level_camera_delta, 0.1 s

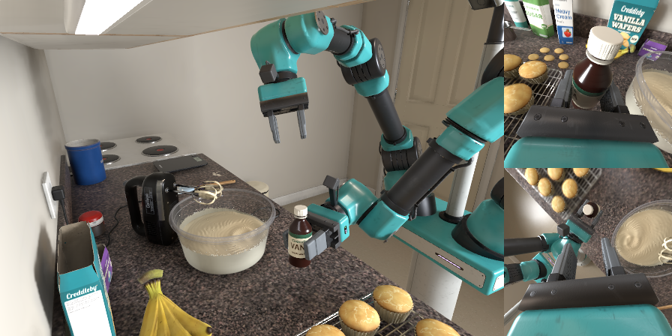R 73 147 595, 13 89 -43, -98 19 8, 43. L 87 348 507, -74 17 -65, -65 6 76, 44. Camera 467, -1 35 94, 100 2 0

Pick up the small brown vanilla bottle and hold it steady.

R502512494 L508475508482502493490
